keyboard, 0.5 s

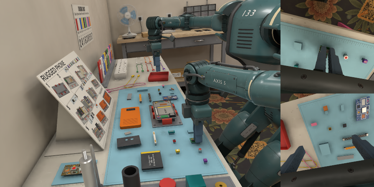R 59 275 1106, 0 100 0, 3 0 -100, 110. L 144 386 600, 0 100 0, 4 0 -100, 7. Base. Camera 408, -3 35 94, 100 9 0

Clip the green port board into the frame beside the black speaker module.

L> a8 r35 w13
